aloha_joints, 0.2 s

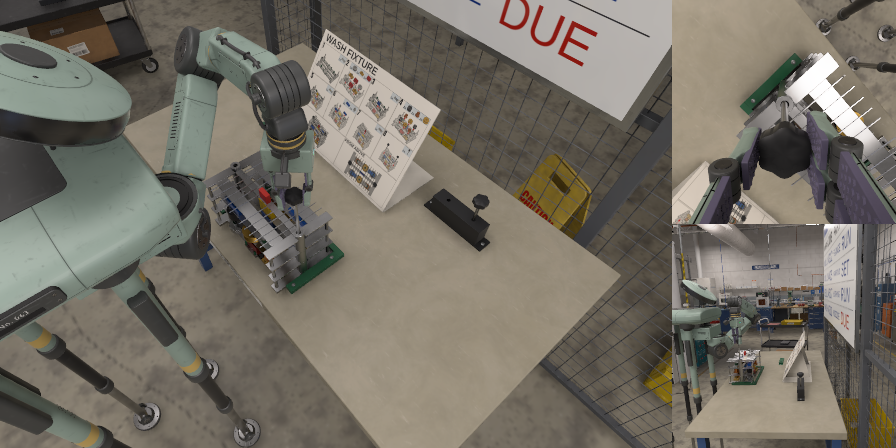R joints -44 121 42 120 -143 -107 -145, 424 -147 285, 0 0 -100, -73 69 0, 34. Torso joints 611. Base. Camera 133 -619 958, 37 45 -81, 77 -64 0
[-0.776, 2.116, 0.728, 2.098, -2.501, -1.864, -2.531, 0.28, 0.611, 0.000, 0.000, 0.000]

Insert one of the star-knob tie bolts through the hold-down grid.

[-0.778, 2.110, 0.734, 2.111, -2.496, -1.854, -2.533, 0.21, 0.611, 0.000, 0.000, 0.000]
